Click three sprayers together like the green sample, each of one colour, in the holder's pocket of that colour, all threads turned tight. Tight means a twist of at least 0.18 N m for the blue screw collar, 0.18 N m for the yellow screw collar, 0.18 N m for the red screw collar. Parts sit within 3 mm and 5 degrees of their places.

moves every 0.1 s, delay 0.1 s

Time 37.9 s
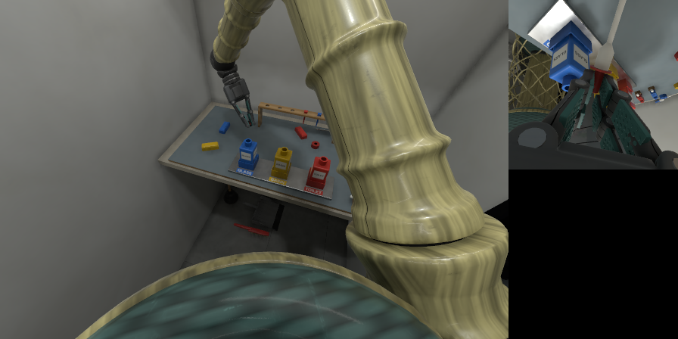C548 R495610408540577451590476535010e512495347

R552471468480494492500
R552471469480494493500
R552471469479495493500
R551471469479495493500
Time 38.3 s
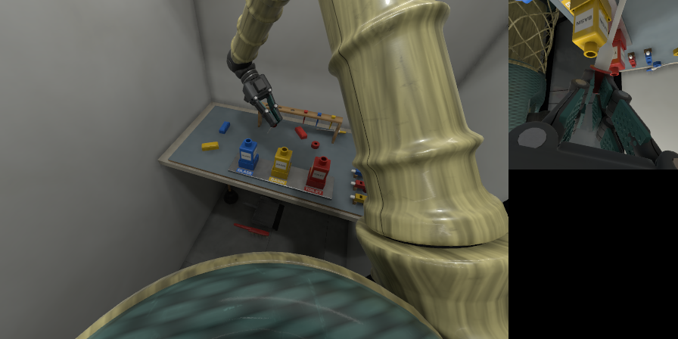C548 R518598394552556436584480551010e521489345

R551471469479496494500
R551471470479496494500e497489488
R551472470479497494500e468491482
R542477473482498495500e466496485
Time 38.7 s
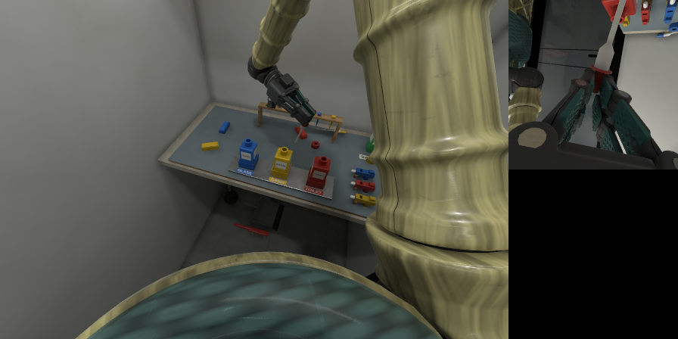C549 R540585380560530426579490561010e526483341

R532485479486498496500e475501492
R523500487490499497500e477508500
R513512494494499498500e484512506
R504511498e493509506
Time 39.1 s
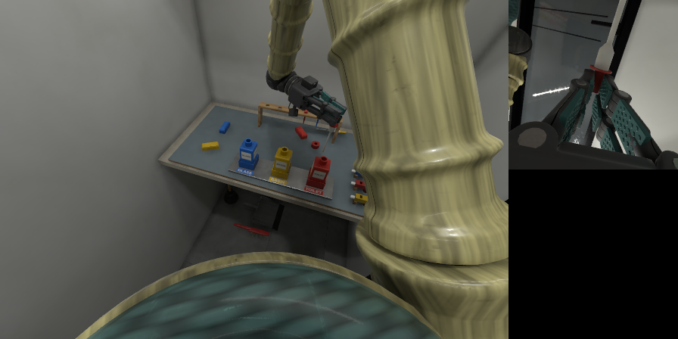C548 R555579371562511423578499563010e514483337

R500504499
hold
hold
hold
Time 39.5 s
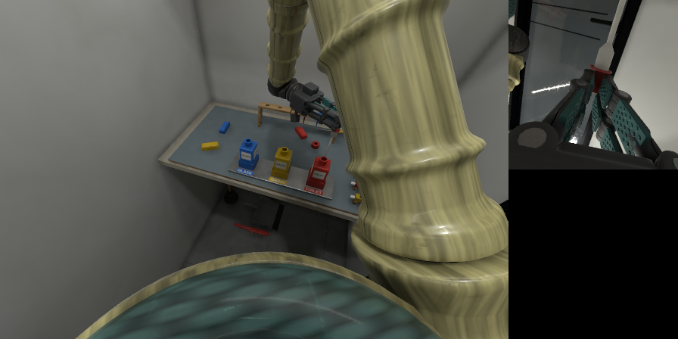C548 R556582370563509423577500564010e512485338

hold
R499500500
hold
hold
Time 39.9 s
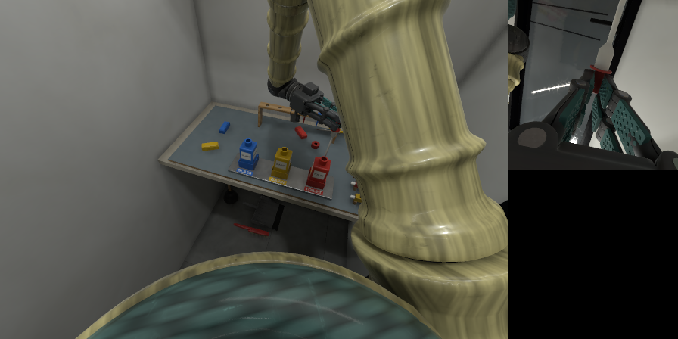C548 R556582371563509423577500564010e512485338

R501507501
R502515501
R502523501
R501528501
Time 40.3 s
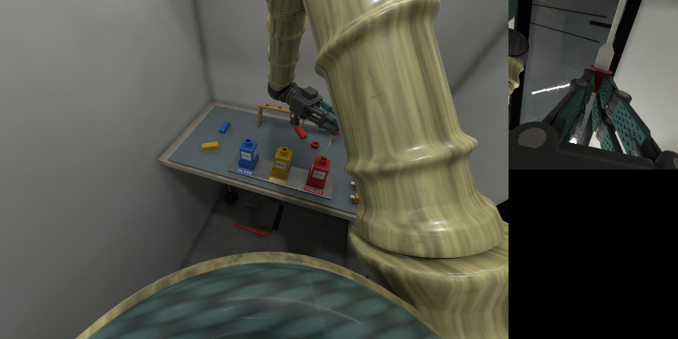C548 R557587371563509423577500563010e512487340

R501530499
R500530499
R500526500
R499521500
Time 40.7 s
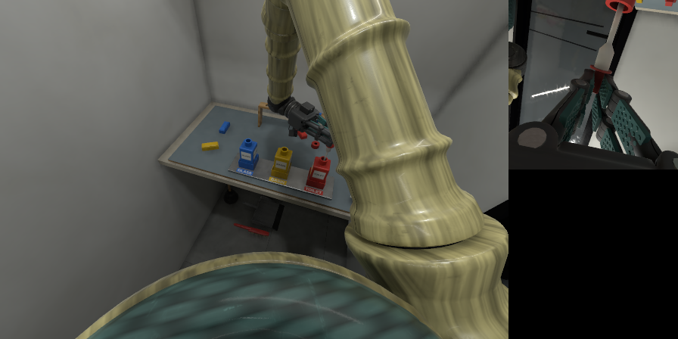C548 R557598371563508423577500564010e511495347

R499512499
R499503499
hold
R500499500
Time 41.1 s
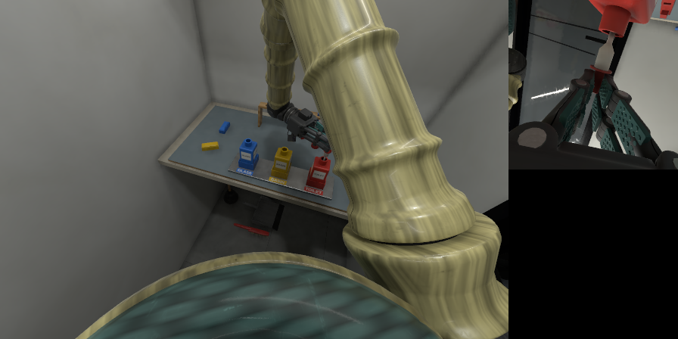C548 R557604371563509423577500564010e511499350

hold
hold
R499501499
R499504499
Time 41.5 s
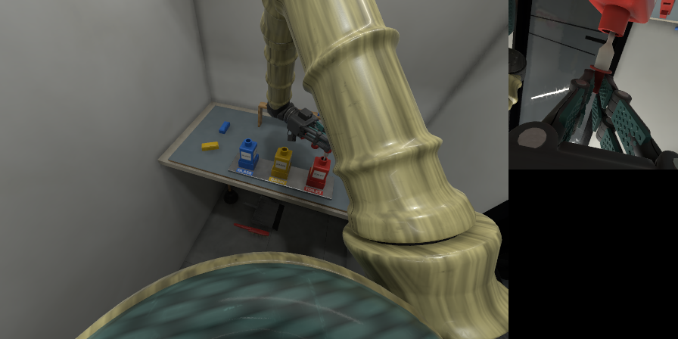C549 R557604371563509423577500564010e511499349

R499507500
R500509500
R500510500
R500510500
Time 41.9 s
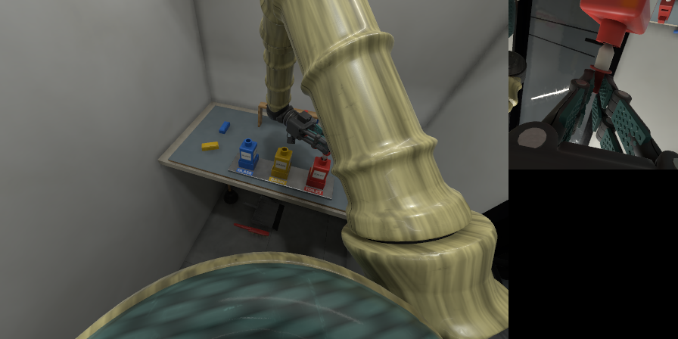C549 R557607371563509423577500564010e511501351

R500509500
R500508499
R499507499
R499507500
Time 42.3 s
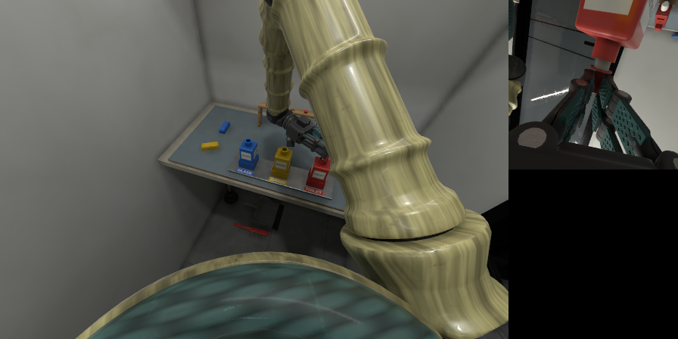C549 R557611371563509423577500564010e510504353

R500506500
hold
R500500499500500501526
hold
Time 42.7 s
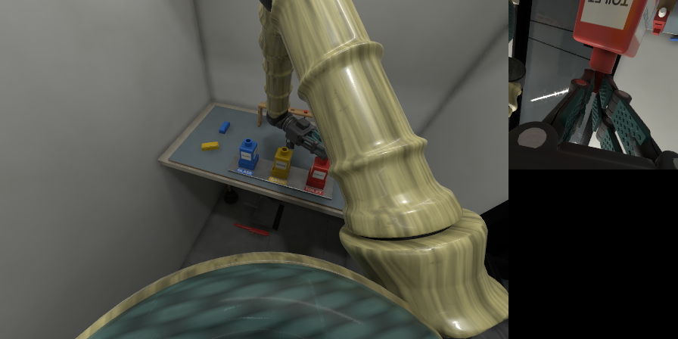C549 R557613371563509423577500564010e510506354

R500500500500500500500
hold
hold
hold
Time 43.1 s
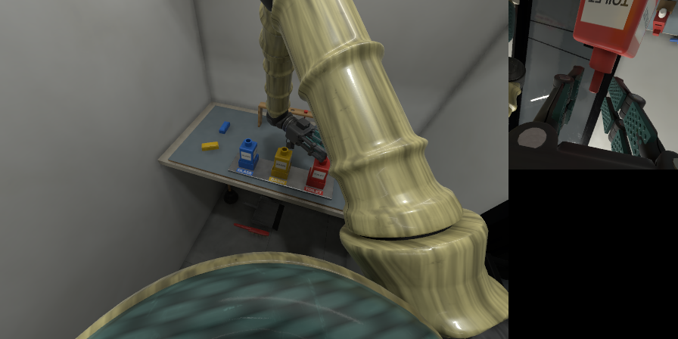C549 R557614371563509423577500564036e510506354

R499499499
hold
hold
hold
R500487500
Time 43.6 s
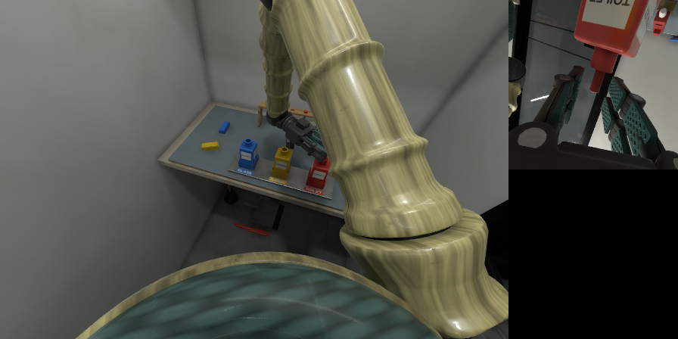C548 R556613371563509423577500564036e510505354

R501475500
R505470499503500500500
R512474499507500499500
R526489500515499499500
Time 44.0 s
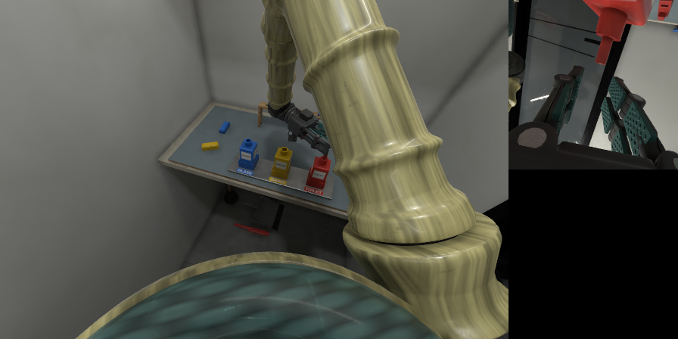C548 R558603371563511423577498564036e511499350

R541505501523498499500
R553515501529499499500
R559519501533501499500e524477488
R563521501536503500500e530476487
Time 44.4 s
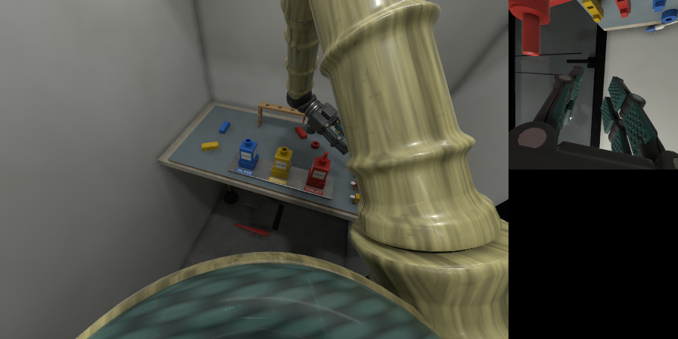C548 R577606371564536433576474559036e516489344

R562522501536504502500e532477486
R562521501536506503500e537478486
R561520501535508504500
R562520501535510506500
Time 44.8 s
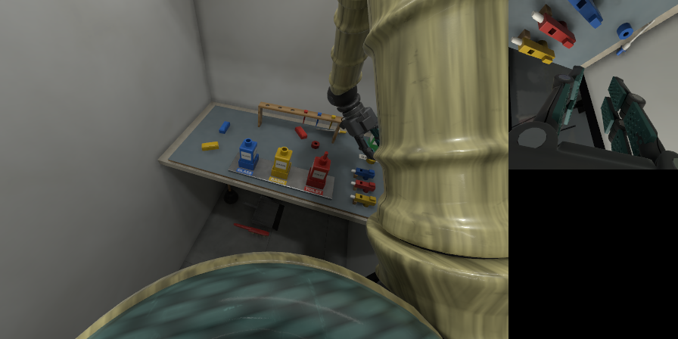C548 R604615371558568455581451531036e531480339

R563521501534511508500
R562520501533512510500
R561520501531513511500
R558521501528513512500
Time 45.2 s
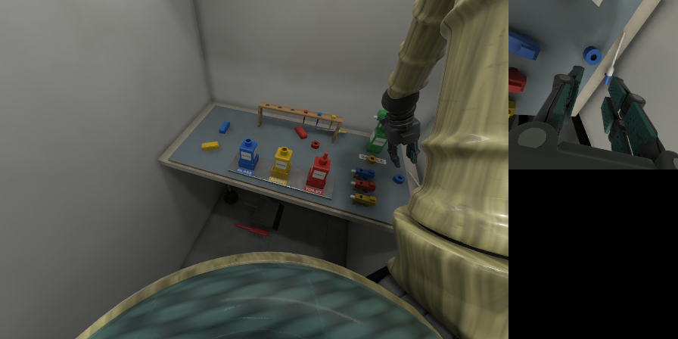C549 R631625372542589485589456492036e555474333

R551522502524512512500e581503479
R537522502517508508500e555510491
R522521501509504503500
R508513500
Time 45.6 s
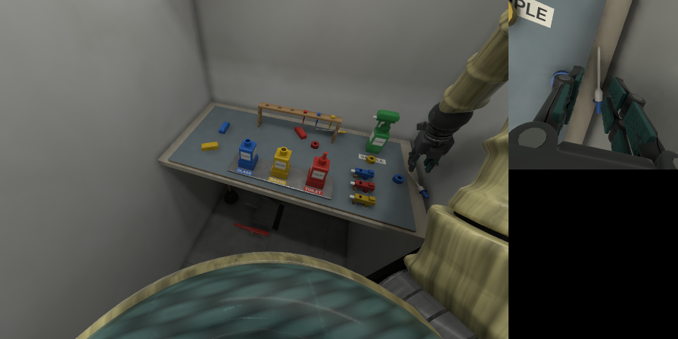C548 R650635373528596507591476468036e587475326

R501504499
hold
hold
R505507500500502501490
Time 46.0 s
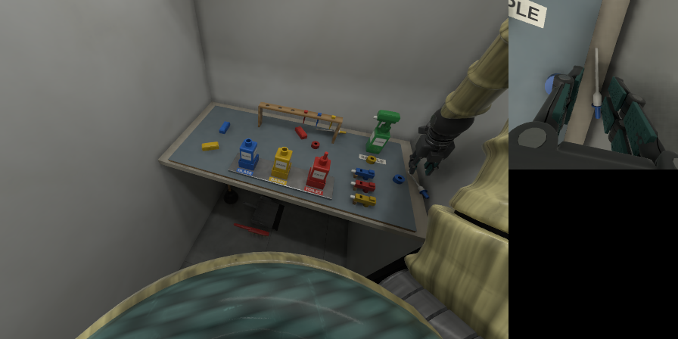C548 R652637373528596508591476467036e592477327

R509514501500503502500
R510517500501502502500
R510516499501502501500
R507514499
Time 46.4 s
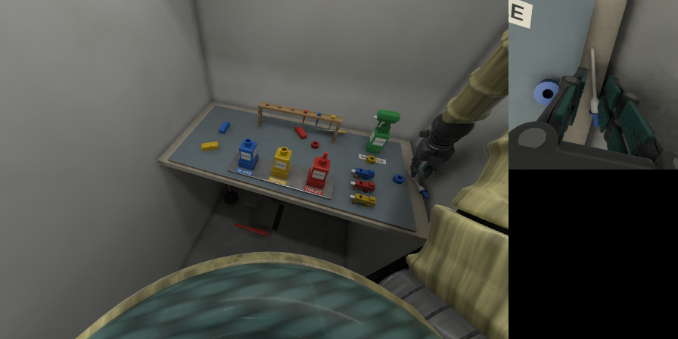C549 R655643372526596508591478464026e596481328

R505512500
R504511501
R503511500
R501506500
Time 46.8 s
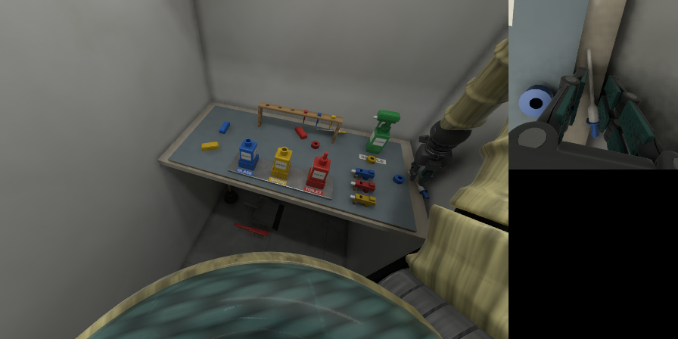C548 R658648373526596508590478463026e600486331

R500501499
hold
hold
R499500501
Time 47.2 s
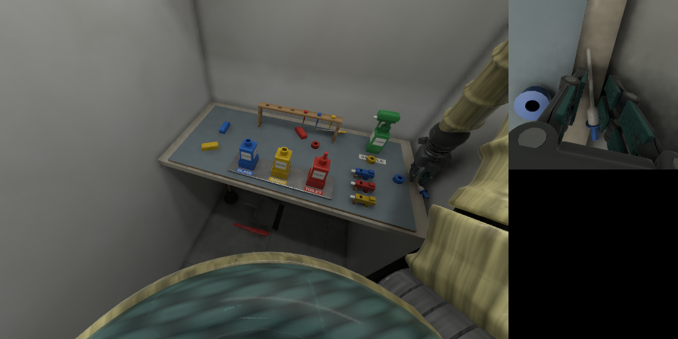C548 R659650372526596508590478463026e601487332

R499500501
R499500500
R500502500
R501503500
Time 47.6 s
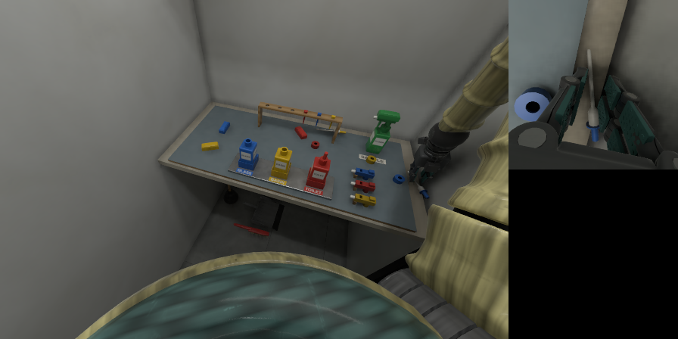C549 R658650373526596508590478463026e601487333

R501504500
R501504500
R501504500
R500503500500500500487
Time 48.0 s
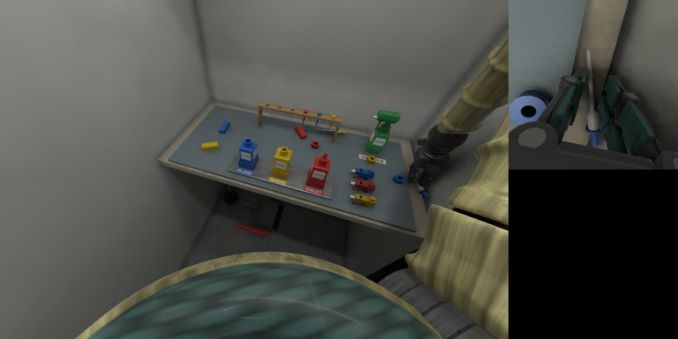C549 R659652373526596508590478463026e601489334

R500502500
hold
R499500500
R499500500500500500487
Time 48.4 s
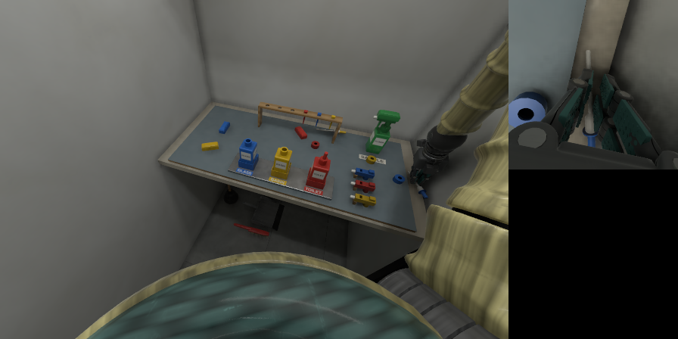C549 R659653373526596508590478463013e602490334

hold
R499502500
hold
hold
hold
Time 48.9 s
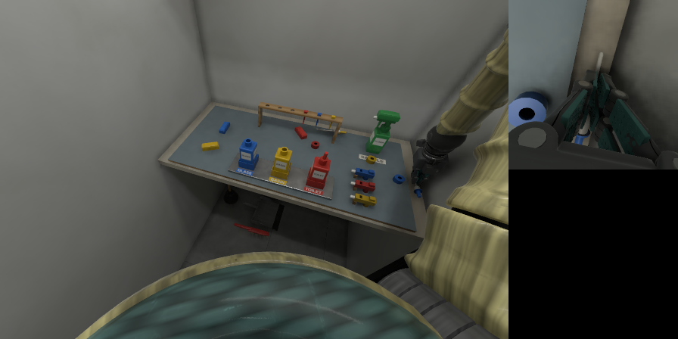C548 R659653373526596507590478463004e602490335

R496490500
R492476499
R482460500501501501500
R472452502501503502500
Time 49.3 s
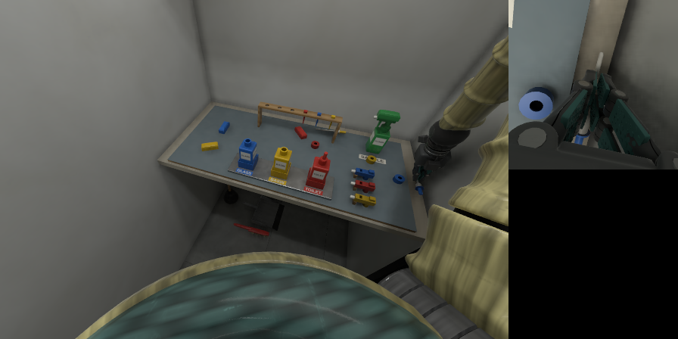C549 R656646373526596508590479463004e599486331

R460455509501505502500
R451466518502507504500
R446481526503508505500
R443493530503509506500
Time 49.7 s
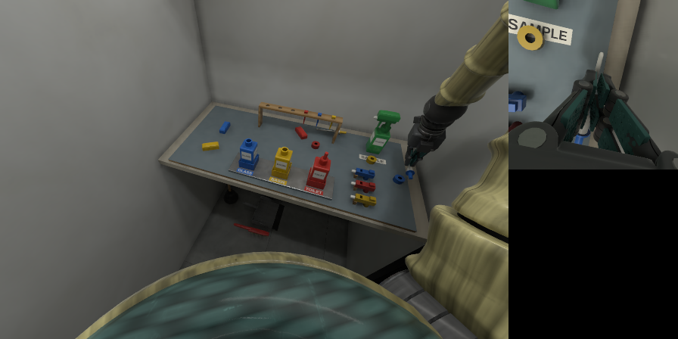C548 R639629379523597509588484454004e588473323

R442499531503509507500
R440500532503510507500
R442504530503510507500
R444511530503509506500
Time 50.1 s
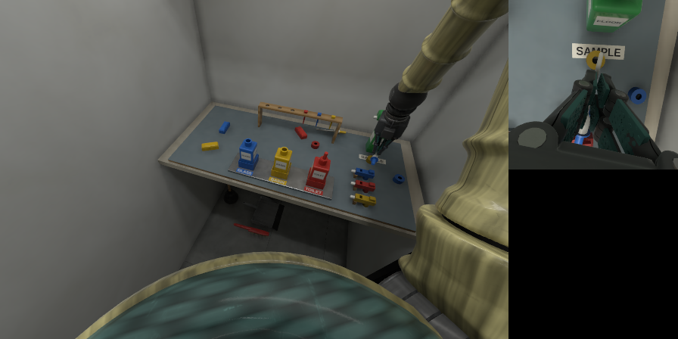C548 R614629392515598511581494442004e574471327

R456525525503507505500
R469537517502505504500
R484537508
R494528503501501502500
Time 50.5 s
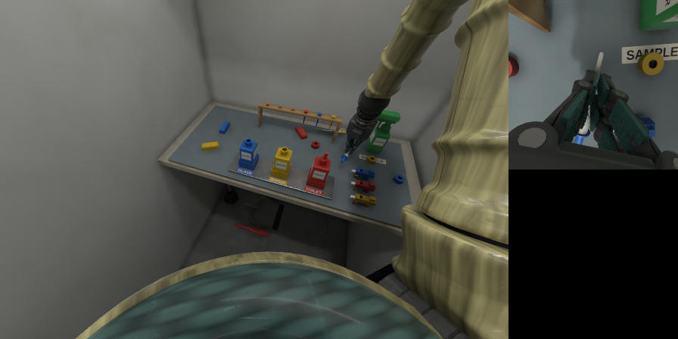C549 R597640402511599512575500434004e566478337

R497515500
R499505500
hold
hold
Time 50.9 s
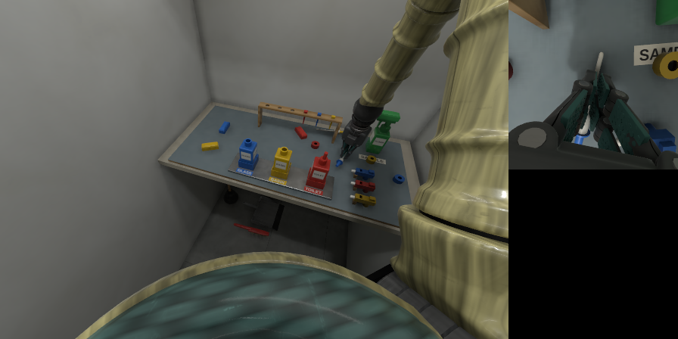C548 R596646402509599513575502434004e568483342

R500504499
R501508498500500499500
R501509499
R500506500
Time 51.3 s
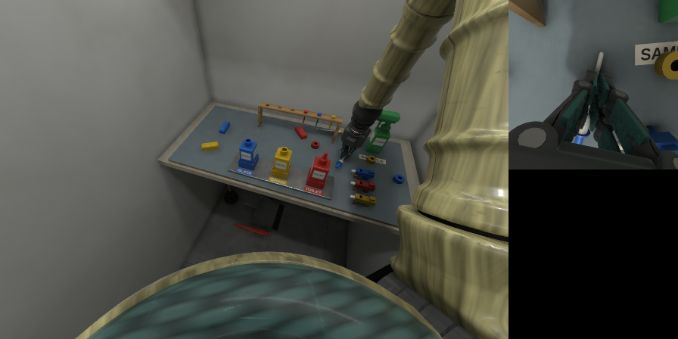C548 R596648402510599513575501434004e568484343

hold
R499501499500500500516
hold
hold
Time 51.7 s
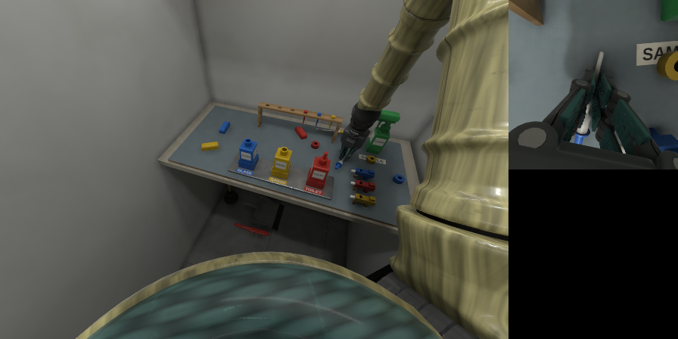C548 R596649402510599513575501434017e568486344

R500500500
R499499500
R499499500
hold
hold
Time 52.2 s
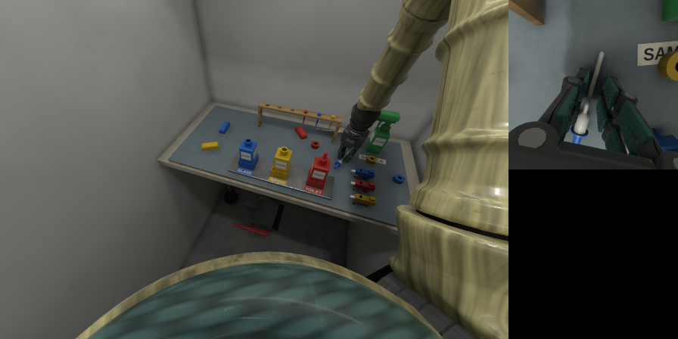C548 R596650402510599513575501434022e568486344

R500489500
R499477499500500500534
R496467495499500501500
R491465490498500502500
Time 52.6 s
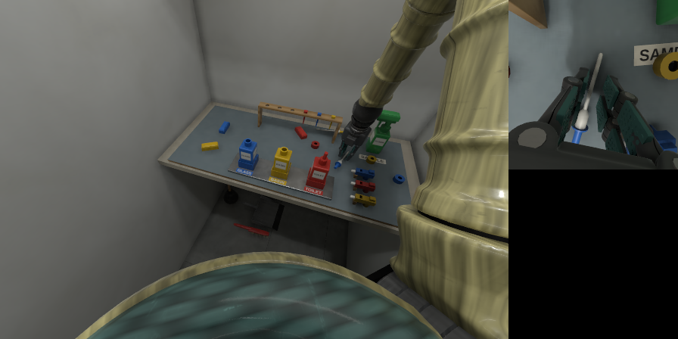C549 R596645402510599513575501434022e567482341

R481471480496500503500e498476473
R472480470493500505500e499479475
R471488469493499506500e499485481
R475495472493500505500e501491488
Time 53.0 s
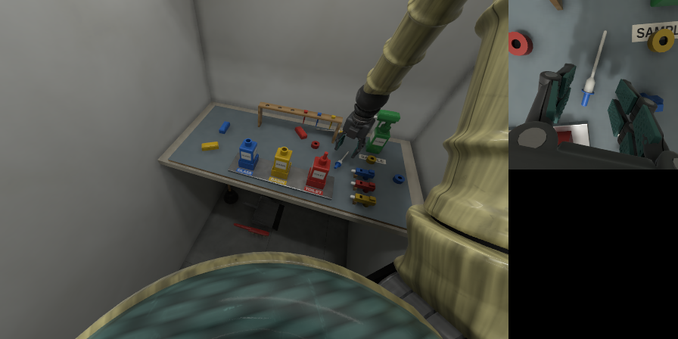C548 R589633394505600507575501434056e566472330

R484506481495500503500e504500499
R492514491497500502500e505506508
R497512497e504507508
Re502503503
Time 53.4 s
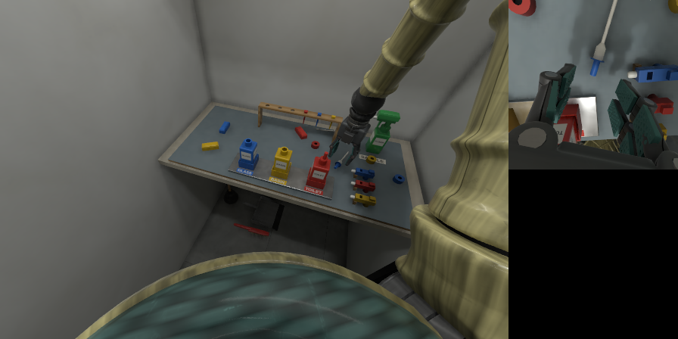C548 R581634385500600500575500434056e566471329

hold
R499499499
hold
hold
